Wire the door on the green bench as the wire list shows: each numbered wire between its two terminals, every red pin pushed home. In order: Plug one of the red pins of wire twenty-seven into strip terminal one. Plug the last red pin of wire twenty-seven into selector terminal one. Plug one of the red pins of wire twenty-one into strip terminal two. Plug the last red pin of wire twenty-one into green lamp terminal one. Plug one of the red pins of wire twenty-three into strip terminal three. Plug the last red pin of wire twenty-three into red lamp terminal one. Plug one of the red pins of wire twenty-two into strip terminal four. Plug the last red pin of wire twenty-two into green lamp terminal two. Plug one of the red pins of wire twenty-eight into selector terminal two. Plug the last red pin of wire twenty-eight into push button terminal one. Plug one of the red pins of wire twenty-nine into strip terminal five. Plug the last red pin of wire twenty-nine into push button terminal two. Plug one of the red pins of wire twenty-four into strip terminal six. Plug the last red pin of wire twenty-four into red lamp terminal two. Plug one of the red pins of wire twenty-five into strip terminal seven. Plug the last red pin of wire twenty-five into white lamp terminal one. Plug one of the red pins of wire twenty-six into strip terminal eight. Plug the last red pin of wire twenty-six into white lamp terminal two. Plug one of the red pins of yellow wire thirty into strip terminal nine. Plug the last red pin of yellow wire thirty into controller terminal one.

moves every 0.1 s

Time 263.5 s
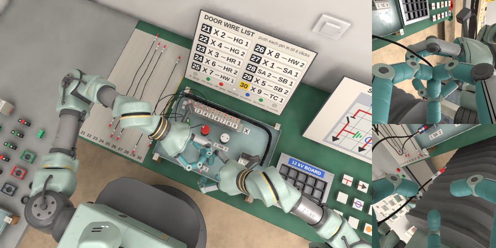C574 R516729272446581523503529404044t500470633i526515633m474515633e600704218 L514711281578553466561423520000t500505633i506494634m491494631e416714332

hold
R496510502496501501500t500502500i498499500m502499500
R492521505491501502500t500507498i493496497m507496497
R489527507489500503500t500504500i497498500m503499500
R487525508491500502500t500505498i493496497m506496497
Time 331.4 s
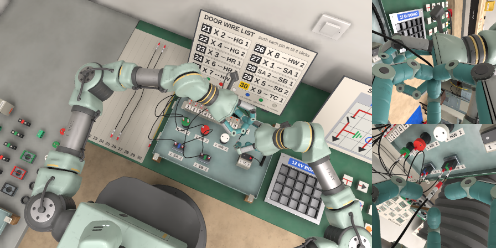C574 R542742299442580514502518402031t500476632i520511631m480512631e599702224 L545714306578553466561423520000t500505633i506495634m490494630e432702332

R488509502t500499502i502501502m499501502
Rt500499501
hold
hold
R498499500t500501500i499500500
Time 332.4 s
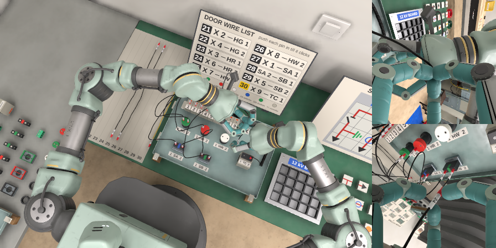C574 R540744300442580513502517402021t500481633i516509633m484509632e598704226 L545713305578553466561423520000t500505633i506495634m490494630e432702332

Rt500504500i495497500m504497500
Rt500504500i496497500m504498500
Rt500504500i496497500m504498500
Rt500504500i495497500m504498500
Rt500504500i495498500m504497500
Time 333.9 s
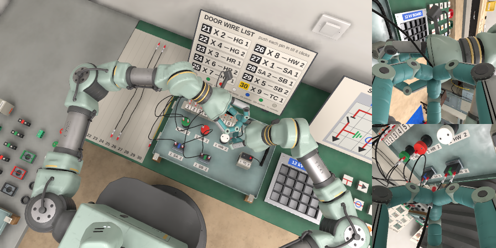C574 R537745302448584512503517401000t500491632i505503631m492506632e597703230 L539716309578553467561423520000t500505633i506495634m490494630e427704332

R469507522498499483500 L448521528
R468508523498499483500 L447524529
R470509521498499483500 L448525528
R472512520498499484500i480490480m522485475 L451528526
R474516518498499484500 L453531525
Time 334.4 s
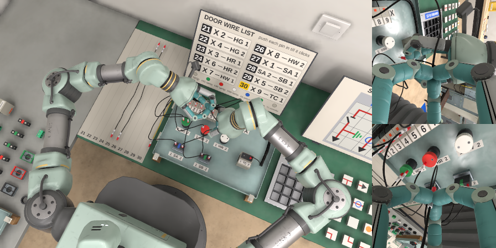C574 R524751312471595508509511401000t500491632i505503631m492506632e586696250 L516728322578553466561423520000t500505633i506495634m490494630e405713333

R479523515498499487500 L458538520
R484528511499500489500 L464542516
R490530506499500492500t500518485i478488477m523485476 L471544511
R495527503500500494500 L478539508
R498517500 L487526503
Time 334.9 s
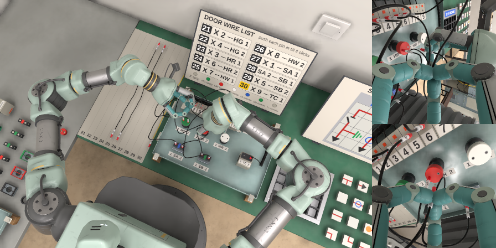C574 R519763317485599506511508401000t500491632i505503631m492506633e577698262 L502746329578553466561423520000t500505633i506495634m490494630e390723328

hold
R500500498
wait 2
R500499499
hold
R501499499 L501498499
hold
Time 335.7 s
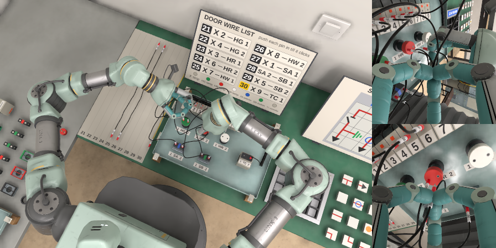C574 R519764317485599506511508401000t500491632i505503631m492506633e576699263 L501748329578553466561423520000t500505633i506495634m490494630e389724327

hold
L501499498
hold
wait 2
R502507498
R503514498499500501500
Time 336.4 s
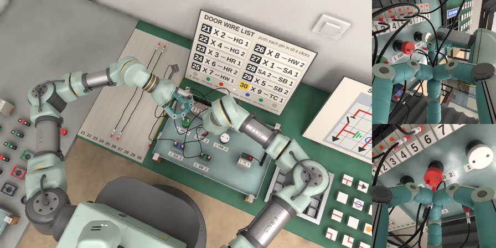C574 R519765317485599507511508401000t500491632i505503631m492506633e576699262 L502748329578553466561423520000t500505633i506495634m490494630e389724327

R502516498499500502500
R501511498
R499506498
R498504498
R497503498 Lt500499497i497503496m499500500
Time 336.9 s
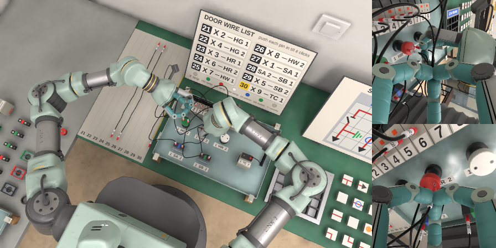C574 R519770316484598506511507401000t500491632i505503631m492506633e577703262 L502748329578553466561423520000t500505633i506495634m490494630e389724327

R497503498 Lt500506499i504500498m497498502
R498504498 L500498499t500511500i508497499m495497502
R500505498 Lt500511501i509496500
R501507498 L500498499t500506500
R501509498 L498497500
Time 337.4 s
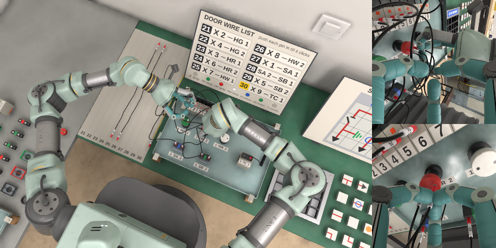C574 R519772316484598506511508401000t500491632i505503631m492506633e576704262 L502748329578553466561423520018t500517633i514492632m485492632e389724327

R501513499 L489492503
R501517498 L479486508
R501516498499500500500 L467482513499496502500
R500512498 L460483515498492505500e468480494
L460490514496487509500
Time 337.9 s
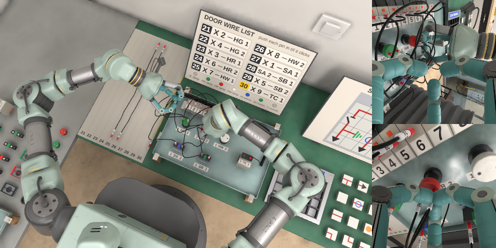C574 R519774317483598506510508401000t500491632i505503631m492506632e577706262 L490742333578555470562426524018t500517632i515491633m485491632e381720326

L464498511495485511500
L469504508494483512500
L472505507494482512500
L474507506494482513500
L475507506495482513500
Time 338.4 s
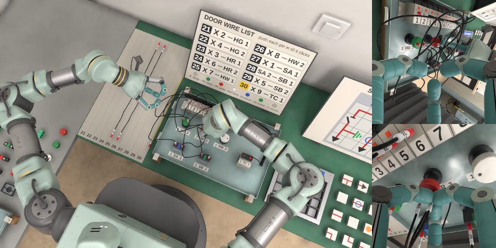C574 R519774317483598506510508401000t500491632i505503631m492506632e576706262 L476745338573567485565441548018t500517632i515491633m485491632e369713322

L475507506495483513500
L474508506495483513500
L474507506495482512500
L474508506495482512500
L475507506495482512500
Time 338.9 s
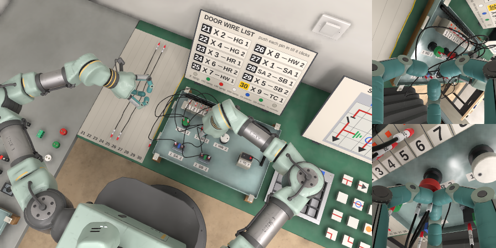C574 R519774317483598506510508401000t500491632i505503631m492506632e576706262 L464749341561579498558457569018t500517632i515491633m485491632e362708318

L476508506494482513500
L477509505494482513500
L477509505494482513500
L477510505495483513500
L478510506495483513500
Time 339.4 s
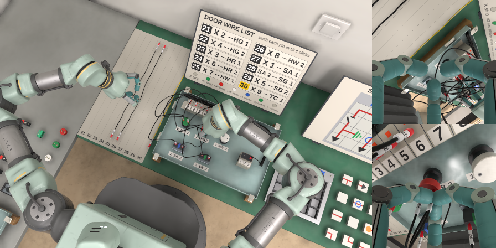C574 R519774317483598506510508401000t500491632i505503631m492506632e576706262 L452754344544589505544474586018t500517632i515491633m485491632e360705317

L479511505495483513500
L480512505495482512500
L481513504495482512500
L482514503494482513500
L485516502494482513500
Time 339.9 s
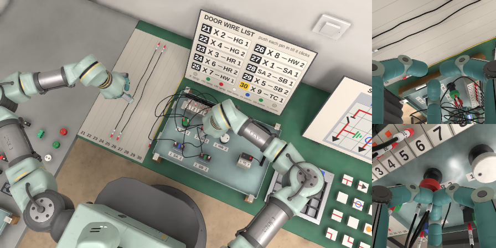C574 R519774317483598506510508401000t500491632i505503631m492506632e576706262 L443760346525597506522488597018t500517632i515491633m485491632e362704318

L487518502495482513500
L488520502495482512500
L489521501495483512500
L490521501495483512500e518501510
L492520500495484512500
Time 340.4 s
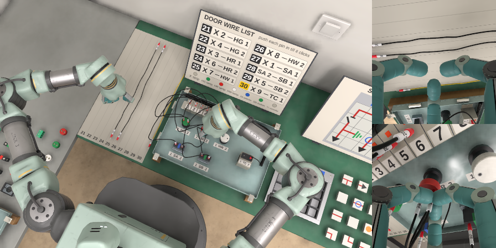C574 R519774317483598506510508401000t500491632i505503631m492506632e576706262 L437770347505600502496498600018t500517632i515491633m485491632e367705322

L494513500497489508500
hold
L499500499500499501500
hold
hold
hold
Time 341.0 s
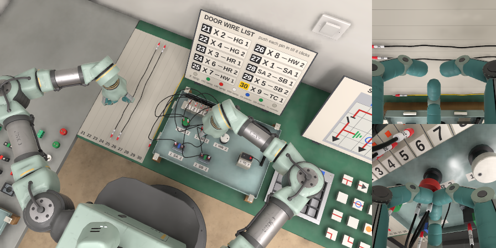C574 R519774316483598506510508401000t500491632i505503631m492506632e576706262 L436772347500600500489500599018t500517632i515491633m485491632e370705323

hold
L501499500
L501500500
hold
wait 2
R500503498 L501502500500508500500
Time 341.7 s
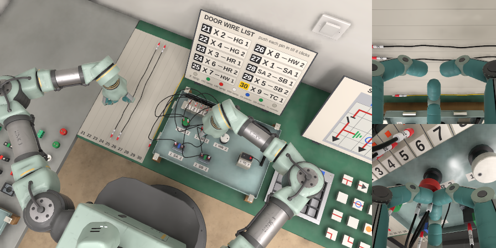C574 R519774316483598506510508401000t500491632i505503631m492506632e576706262 L436772347500600500489500599018t500517632i515491633m485491632e370705323

R500499498t500511490i486492485m517489483 L501505500500516500500
R500498498t500498498i501501497m502497495 L501508500500522500500
Rt500488502i513508501m490504500 L501508499500523500500
Rt500486502i515510502m488506500 L501507498500523500500
R500495498t500495502i507505503m493503502 L501507498500523500500
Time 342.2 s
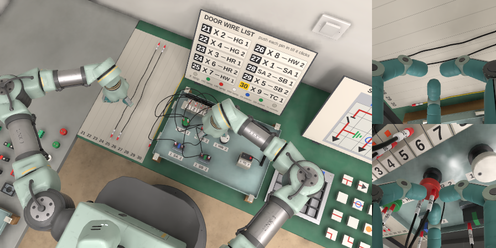C574 R519774316483598505511507401022t500479633i516509632m484510632e576706262 L436776348500600500522500598018t500517632i515491633m485491632e371706323

R500485498t500494500i508504501m492504501 L501507498500523500500
R501474498t500488501i512507502m488507502 L501508499500523500500
R502463498t500485506i519511511m482510511 L501508499500523500500
R503460498t500478513i519510513m482510513 L501508499500523500500
R502464497500500501500i514508510m487508510 L501508499500523500500
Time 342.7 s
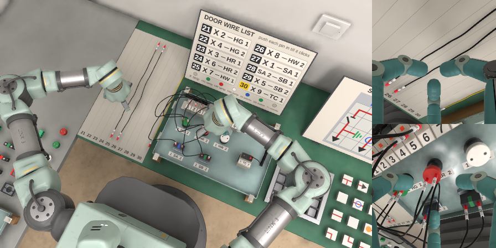C574 R519762316484598506510507401067t500458643i536521644m464521644e577699261 L436780348500600499555500584018t500517632i515491633m485491632e372706324

R502471497 L501508499501523500500
R502477497501500502500m497502502 L501508499501523500500
R502479498501500502500 L501508499500523500500
R502480498501500502500m498500501 L501508499500523500500
R503481498501500502500m500499500 L502507499500523500500
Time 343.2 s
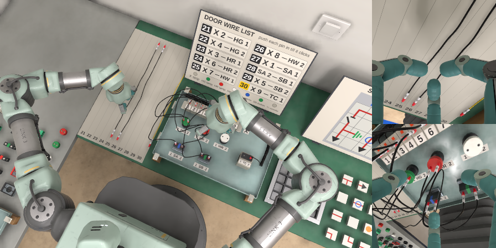C574 R520752316481598507510509401078t500453646i541524646m458524647e579693260 L437785348500600500581500559018t500517632i515491633m485491632e373707324

R503481498501500502500 L501508499500523500500
R503480497501500503500 L501508499500523500500
R503480497 L501508499500523500500
R503480498501500502500 L501508498500523500500
R503480498501500502500 L501510498500523500500
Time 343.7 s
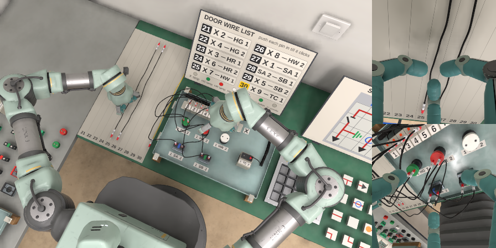C574 R521743315478597508510511401078t500453646i541524646m459523647e580689257 L437789348500600500596500527018t500517632i515491633m485491632e374708325

R503480498501500502500 L501511499500522500500
R502480497501500503500 L501514499500518500500
R502480497 L501515499501513500500
R502480498502500503500 L500516499501507500500
R502481498 L500515499t500496500i496502500m503502500
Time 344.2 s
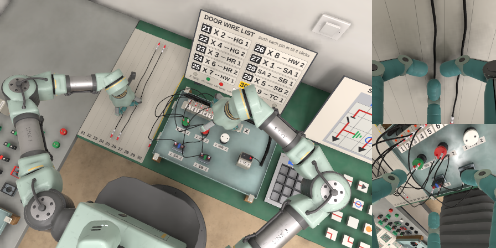C574 R522735315474596510510513401078t500453646i541524646m459523647e582686255 L437796348500600500600500505018t500517632i515491633m485491632e376710326

R502481498502500503500 L500509499t500495500m504502500
R503480498502500504500 Lt500495500i496502500m504502500
R503478499502500505500 L500501499500500499500t500496500i496503500m499500501
R502475499503500507500 Lt500496500i496503500
R502467501505500511500 Lt500496500i496503500
